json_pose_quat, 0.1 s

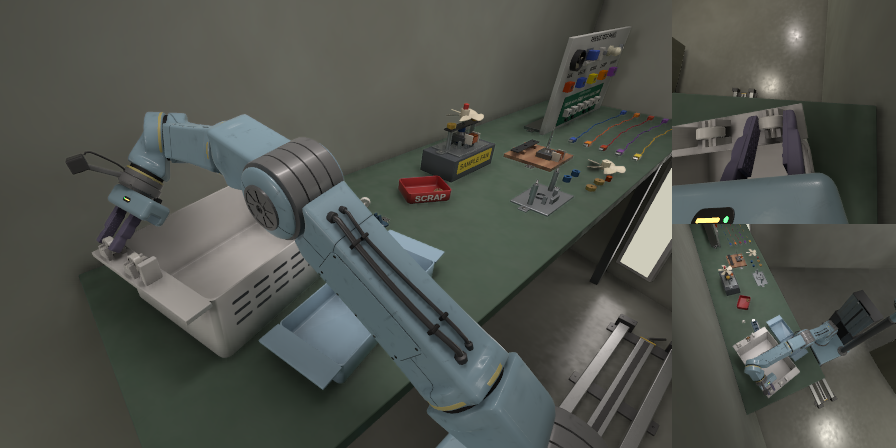R 677 250 1037, -19 74 -64, 97 25 0, 26. Base. Camera 63 280 1387, 64 -54 -55, -64 -77 0
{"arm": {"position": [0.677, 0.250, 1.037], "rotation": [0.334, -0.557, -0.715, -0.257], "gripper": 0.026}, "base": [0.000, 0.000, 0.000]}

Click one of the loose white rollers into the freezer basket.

{"arm": {"position": [0.678, 0.250, 1.019], "rotation": [0.333, -0.558, -0.716, -0.255], "gripper": 0.000}}
